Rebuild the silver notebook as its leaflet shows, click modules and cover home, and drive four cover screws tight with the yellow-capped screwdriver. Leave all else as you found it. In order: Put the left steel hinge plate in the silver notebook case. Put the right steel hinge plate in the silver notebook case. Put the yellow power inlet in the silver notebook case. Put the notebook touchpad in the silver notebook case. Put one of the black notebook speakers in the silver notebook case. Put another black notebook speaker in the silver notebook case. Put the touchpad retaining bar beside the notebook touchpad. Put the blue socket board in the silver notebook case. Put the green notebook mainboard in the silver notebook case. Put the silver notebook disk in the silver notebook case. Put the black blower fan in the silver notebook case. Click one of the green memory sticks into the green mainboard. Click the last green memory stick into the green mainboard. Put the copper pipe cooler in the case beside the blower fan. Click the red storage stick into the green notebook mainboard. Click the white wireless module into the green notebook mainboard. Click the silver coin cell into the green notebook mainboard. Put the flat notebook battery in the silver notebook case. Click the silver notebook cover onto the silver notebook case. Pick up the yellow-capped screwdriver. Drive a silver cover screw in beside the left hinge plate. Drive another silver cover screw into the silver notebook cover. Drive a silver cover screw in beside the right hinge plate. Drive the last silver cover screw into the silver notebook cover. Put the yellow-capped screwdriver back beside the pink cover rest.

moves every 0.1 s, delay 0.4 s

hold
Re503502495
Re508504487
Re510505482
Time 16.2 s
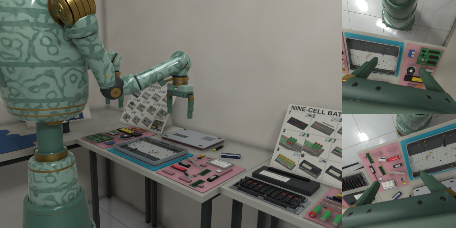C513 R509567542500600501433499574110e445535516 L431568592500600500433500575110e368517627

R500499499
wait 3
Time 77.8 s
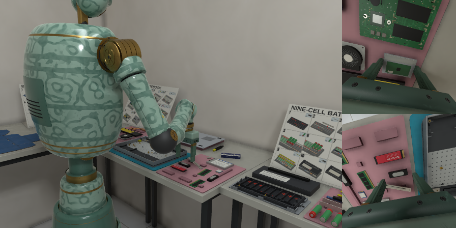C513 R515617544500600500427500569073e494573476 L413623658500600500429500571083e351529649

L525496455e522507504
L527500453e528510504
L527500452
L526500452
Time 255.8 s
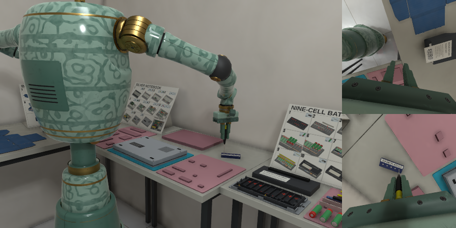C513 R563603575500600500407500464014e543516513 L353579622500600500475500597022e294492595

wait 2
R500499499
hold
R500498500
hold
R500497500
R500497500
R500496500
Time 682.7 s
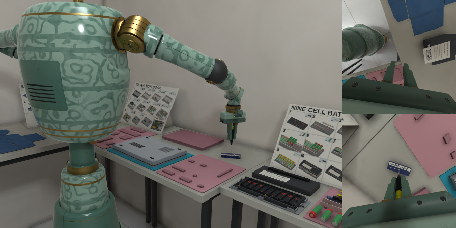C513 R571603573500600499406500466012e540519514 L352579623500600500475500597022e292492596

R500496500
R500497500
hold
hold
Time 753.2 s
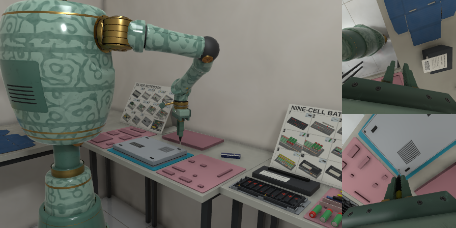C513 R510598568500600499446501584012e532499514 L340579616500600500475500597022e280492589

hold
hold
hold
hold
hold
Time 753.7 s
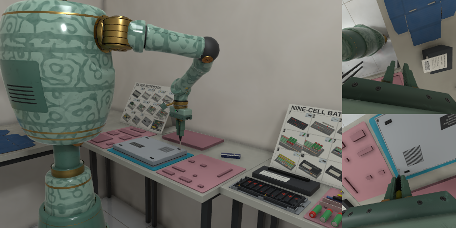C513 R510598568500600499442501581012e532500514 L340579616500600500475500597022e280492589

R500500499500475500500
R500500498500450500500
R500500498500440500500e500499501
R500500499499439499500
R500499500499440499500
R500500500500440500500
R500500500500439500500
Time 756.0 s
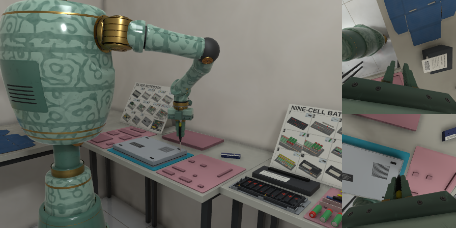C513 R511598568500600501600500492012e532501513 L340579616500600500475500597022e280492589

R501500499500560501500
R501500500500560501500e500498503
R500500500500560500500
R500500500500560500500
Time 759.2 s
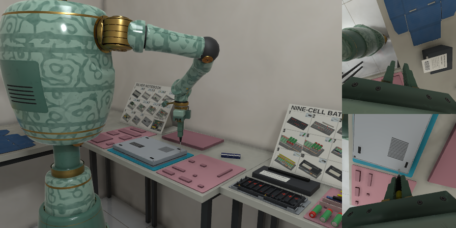C513 R511598568499600499526501597012e532500514 L340579616500600500475500597022e280492589

R500498500499440499500
R500498499499439499500e500498502
R500499499500439500500
R500499500500440500500
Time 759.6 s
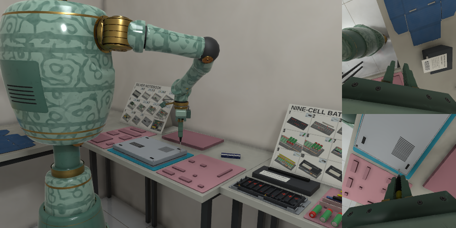C513 R510598568499600499471500596012e532500514 L340579616500600500475500597022e280492589

R500500499500440500500
R500500499499439500500
R500500500499439500500e500498501
R500499500500439500500
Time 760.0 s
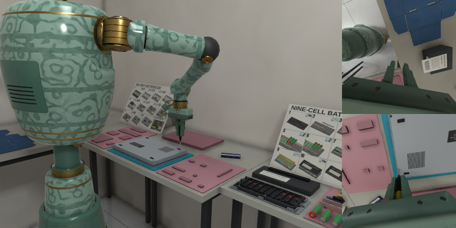C513 R510598568500600499408500538012e532500514 L340579616500600500475500597022e280492589

R500499500500439500500
R500500499500439499500
R501500500500439499500
R500500500499439500500e500498501
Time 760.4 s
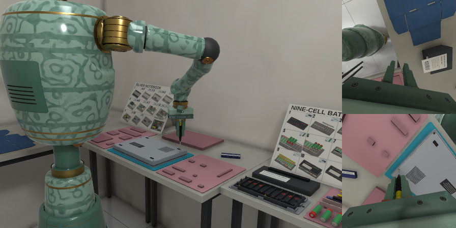C513 R510598568500600499407500462012e532500513 L340579616500600500475500597022e280492589

R500500500499439500500
R500499501500440500500
R500499500500440500500
R500499500500440499500e500499501
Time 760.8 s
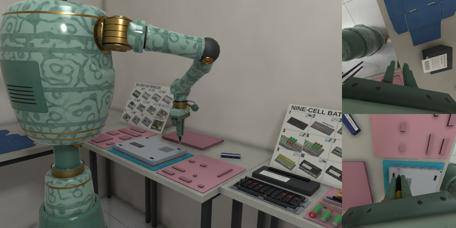C513 R511598568501600500472500404012e532500513 L340579616500600500475500597022e280492589

R500500499500439499500
R499500500500439500500
R500500500500443500500
R500499500500464500500
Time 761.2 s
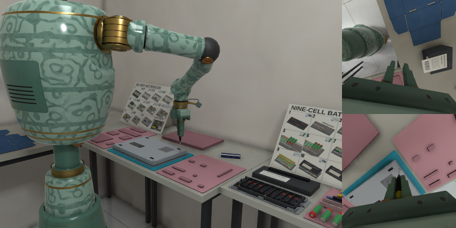C513 R511598568500600500556500417012e532500513 L340579616500600500475500597022e280492589

R500499499500486500500
hold
R500500500
hold
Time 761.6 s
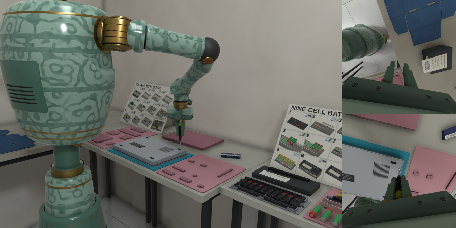C513 R511598568500600501599500485012e532500512 L340579616500600500475500597022e280492589

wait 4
R500501500500487500500
R500502500500475500500
R500502499500469500500
R500501499500475500500e500498502
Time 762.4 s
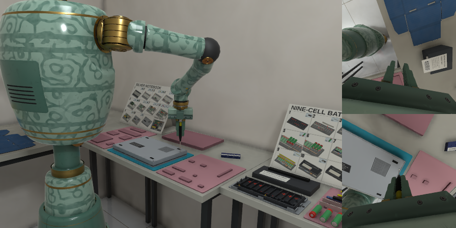C513 R511598568500600501600500491012e532500512 L340579616500600500475500597022e280492589

R501500500500507500500
R501500500500541500500
R500500500500557501500
R500500499500560500500
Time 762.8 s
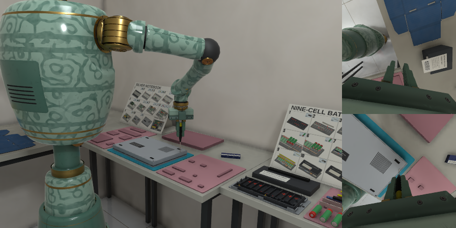C513 R510599568499600501596500528012e532501513 L340579616500600500475500597022e280492589

R500500499500561500500e500497502
R500500500500561500500
R499500500500561500500
R499500499500560500500
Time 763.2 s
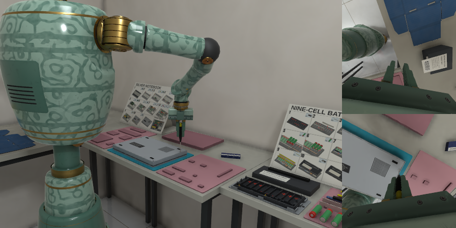C513 R511599568499600501595501469012e532501512 L340579616500600500475500597022e280492589

R499500499501561500500
R500500500501561500500e500499501
R500500500501561500500
R500499500500560500500
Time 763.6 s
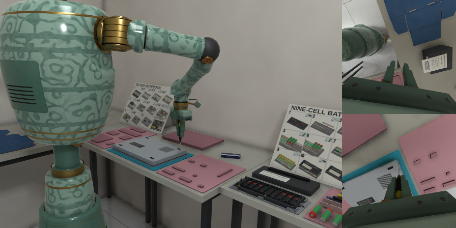C513 R511599568501600500536500407012e532501513 L340579616500600500475500597022e280492589

R500500499500561501500
R500500500501561501500e500499501
R500500500501560500500
R500500500500561500500
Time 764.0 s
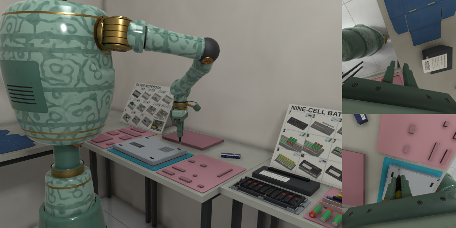C513 R510599568501600500450501413012e532501513 L340579616500600500475500597022e280492589

R500500500500561501500
R500500500500561501500e500498501
R500500500500560500500
R500500500500561500500
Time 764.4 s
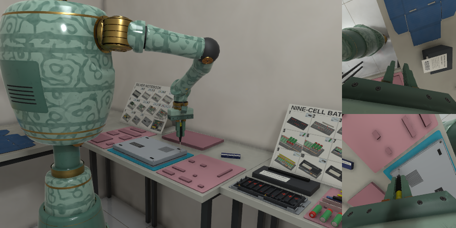C513 R510599568501600500401501484012e532501514 L340579616500600500475500597022e280492589

R500500500500561500500
R500500500501561500500e500498501
R500500500501560500500
R500500500501557500500
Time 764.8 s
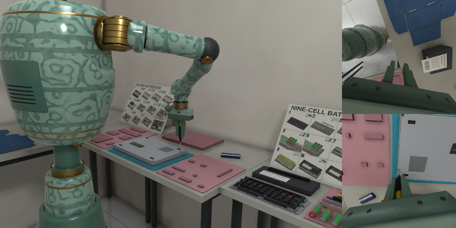C513 R510599568500600499433501574012e532500514 L340579616500600500475500597022e280492589

R500500500500536500500
R500500500500514500500
hold
hold
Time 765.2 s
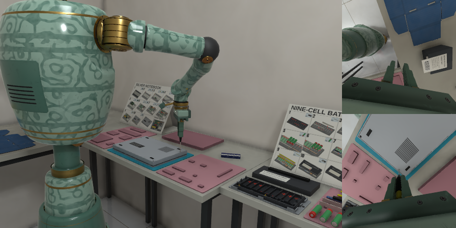C513 R510599568499600499504501600012e532500514 L340579616500600500475500597022e280492589

hold
hold
hold
R500499499500475500500
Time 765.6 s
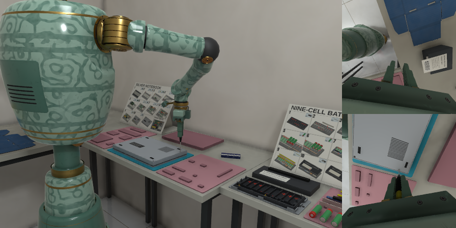C513 R510599568499600500526501596012e532500514 L340579616500600500475500597022e280492589

R500498499500450500500
R500497499500441500500e500499501
R499498500500440500500
R499498500500439500500
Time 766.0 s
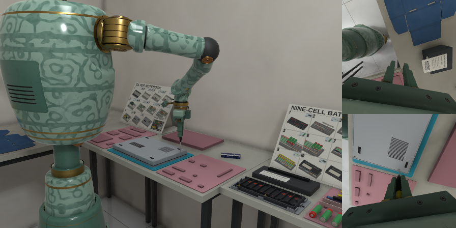C513 R510598568499600500513501599012e532500514 L340579616500600500475500597022e280492589

R500499499499439499500
R500499499500440499500e500499501
R500500500500440500500
R500500500499440500500
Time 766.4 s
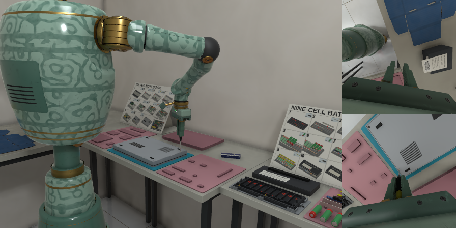C513 R510598568499600500441500580012e532500513 L340579616500600500475500597022e280492589

R500500500499439500500
R500499500499439500500
R501499500500443499500e500498501
R500500500500464499500
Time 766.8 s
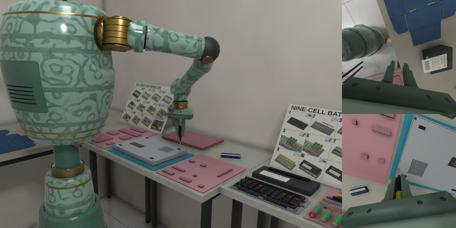C513 R510598568500600500400500505012e532500513 L340579616500600500475500597022e280492589

R500500500500486500500
hold
R500499499500500500500
hold
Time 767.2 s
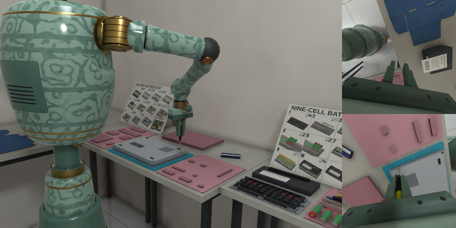C513 R511598568501600500429500430012e532500514 L340579616500600500475500597022e280492589

hold
R500500500
hold
hold
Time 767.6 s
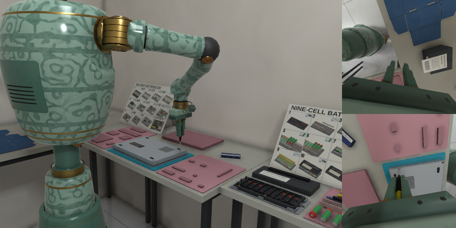C513 R511598568501600499432500426012e532500514 L340579616500600500475500597022e280492589

hold
R500500500500475500500
R500500500500450500500
R501500500500440500500
R500500500500440499500
R500500500500440499500
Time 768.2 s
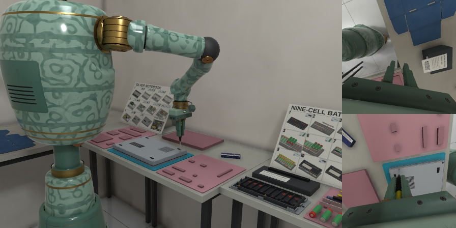C513 R511598568501600500452500412012e532500514 L340579616500600500475500597022e280492589

R500500499500440500500e500498501
R500500500500439500500
R500500500500439500500
R500501500500439500500
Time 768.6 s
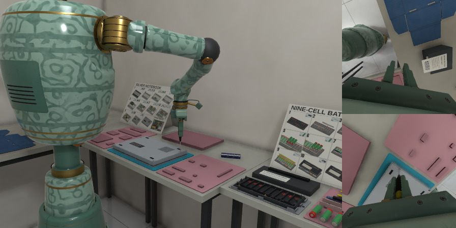C513 R511598568501600501527500404012e532501513 L340579616500600500475500597022e280492589

R500500500500439500500
R500500500500440500500
R500501500500448500500
R500501500500489500500e500498503
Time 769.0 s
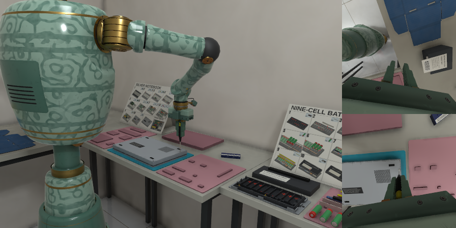C513 R511598568500600501596501471012e532501513 L340579616500600500475500597022e280492589

R500500500499533500500
R501500500499556500500
R500500499500560499500
R500500499500560499500
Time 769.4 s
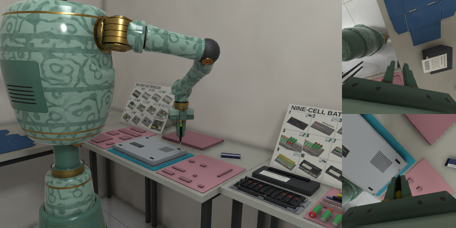C513 R511599568499600501598501519012e532501513 L340579616500600500475500597022e280492589

R500500499500561500500e500498501
R500500499501561500500
R500500500501561500500
R499500499501560500500
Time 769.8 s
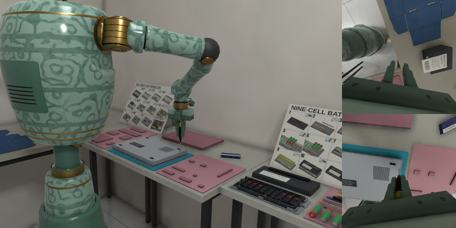C513 R511599568500600501579500439012e532501513 L340579616500600500475500597022e280492589

R499500499501561500500
R500500499500561501500e500498502
R500500500500561501500
R500500500500561501500
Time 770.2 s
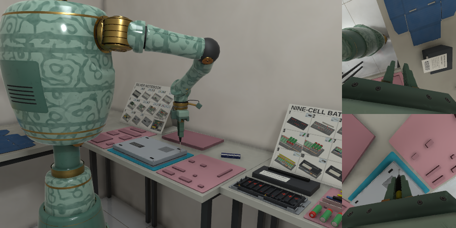C513 R511599568501600501492501400012e532501513 L340579616500600500475500597022e280492589

R499500500501561501500
R500500500501560501500
R500500500500560501500e499499504
R500500500500561501500
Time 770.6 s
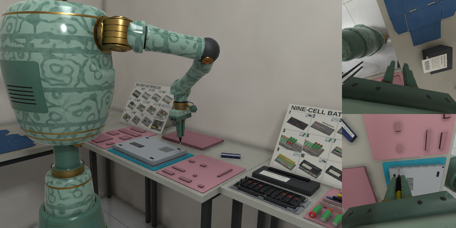C513 R511599568501600500424500435012e532501513 L340579616500600500475500597022e280492589

R499500500500561500500
R500500500500560500500
R500500500500560500500e500497502
R500500500500561500500
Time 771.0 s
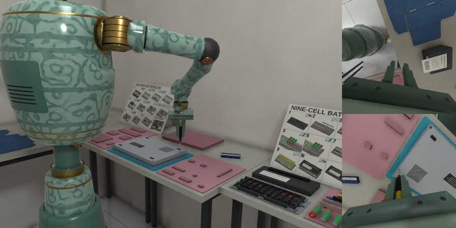C513 R511599568500600499402500519012e532500514 L340579616500600500475500597022e280492589

R500500500500561500500
R500500500501561500500
R500500499501557500500
R500500499501536500500
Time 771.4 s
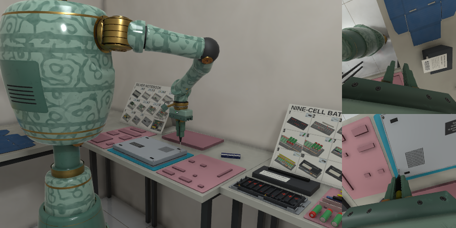C513 R510599568500600499452501588012e532500514 L340579616500600500475500597022e280492589

hold
R500500500500502500500
hold
hold
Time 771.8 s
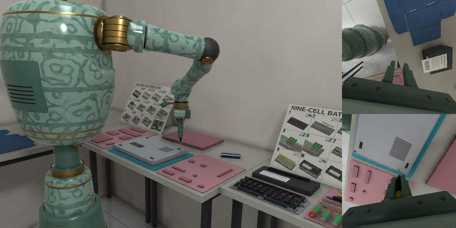C513 R510599568499600500526500596012e532500513 L340579616500600500475500597022e280492589

hold
hold
R500499500500475500500
R500498500500451500500e500497502
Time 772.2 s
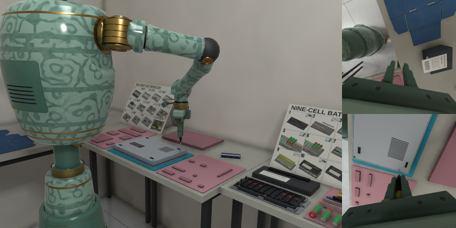C513 R510599568499600500527500596012e532500513 L340579616500600500475500597022e280492589

R500497499500441500500
R500497499500440500500
R500498499499439499500
R500499500499439499500
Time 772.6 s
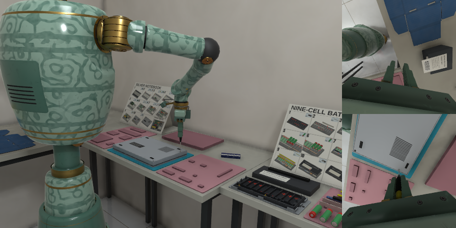C513 R511598568499600500492500600012e532500513 L340579616500600500475500597022e280492589

R499500500499439500500
R500500500499439500500e500499502
R500500500500439500500
R500499500500440500500
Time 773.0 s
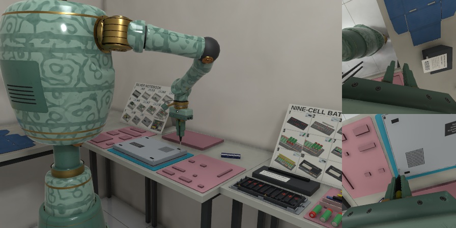C513 R511598568500600499418500557012e532500513 L340579616500600500475500597022e280492589

R500499499499440499500
R500500500499440499500e500499500
R500500500500439500500
R500500500500439500500
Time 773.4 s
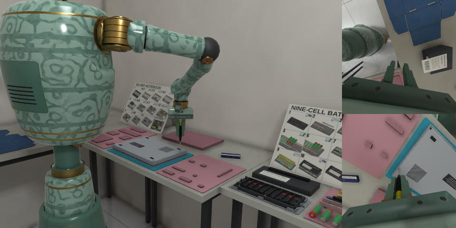C513 R511598568500600499407500462012e532500513 L340579616500600500475500597022e280492589

R500500499500439499500e500500500
R500499499500439499500
R501499500500440500500
R501500500500440500500
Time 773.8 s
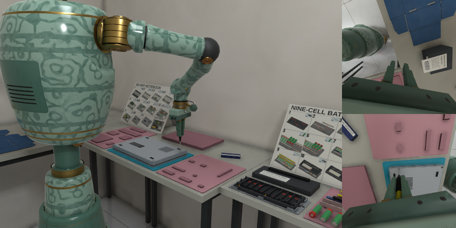C513 R511598568501600500460500408012e532501513 L340579616500600500475500597022e280492589

R501500500500439500500
R500500500500439500500e500498501
R500499500500439500500
R500499501499443500500
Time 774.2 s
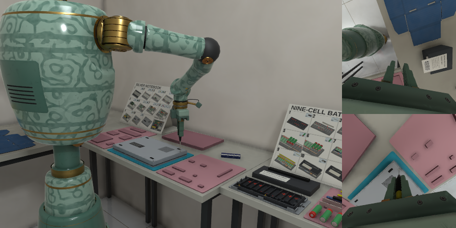C513 R511598568501600501556501417012e532501512 L340579616500600500475500597022e280492589

R500500500499464500500
R499500500500487500500
hold
R500499499500499500500
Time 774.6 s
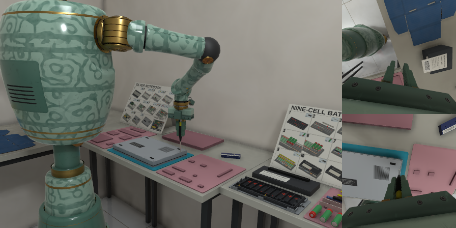C513 R511598568499600501599501485012e532500512 L340579616500600500475500597022e280492589

hold
hold
hold
hold
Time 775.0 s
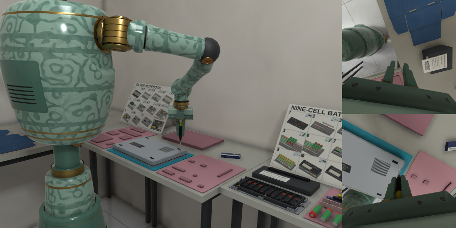C513 R511598568499600501600501491012e532500512 L340579616500600500475500597022e280492589

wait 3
R500501500500487500500
R500502500500475500500
R499502500500470500500
R499501501500476499500
R500500500500507499500
R500500500500540500500e500498502
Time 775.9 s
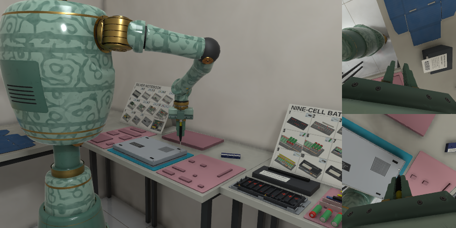C513 R511598568499600501600501509012e532501512 L340579616500600500475500597022e280492589

R500500499501557500500
R500500499501561500500
R500500499501560500500
R500500499500560500500e500498502
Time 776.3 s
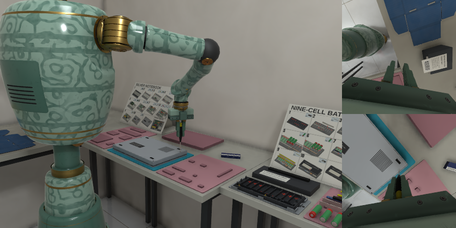C513 R511599568500600501600500502012e532501513 L340579616500600500475500597022e280492589

R500500499500561501500
R500500500501561501500
R500500499501561500500
R500500499500560500500e500498501
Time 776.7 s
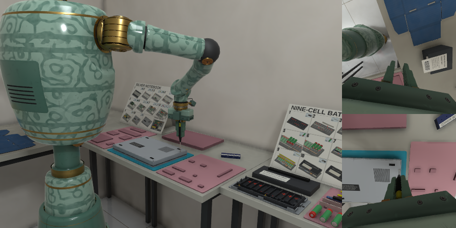C513 R511599568501600501572500431012e532501513 L340579616500600500475500597022e280492589

R500500499500561501500
R500500501500561501500
R500500500500561501500
R499500500500560500500e500498502
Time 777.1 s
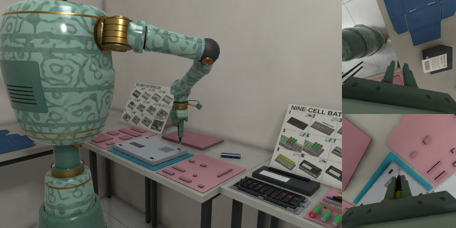C513 R511599568501600501492501400012e532501513 L340579616500600500475500597022e280492589

R499500500500560500500
R499500500500561500500
R500500500500561500500
R500500500500561500500e500498501
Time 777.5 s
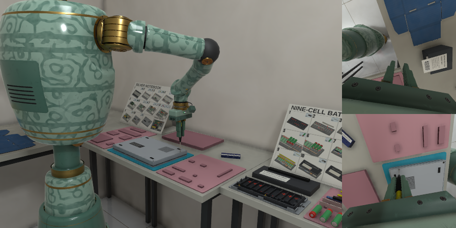C513 R511599568500600500412500452012e532501513 L340579616500600500475500597022e280492589

R500500500501561500500
R500500500501561500500
R500500499501560500500
R500500499501560500500e500499501
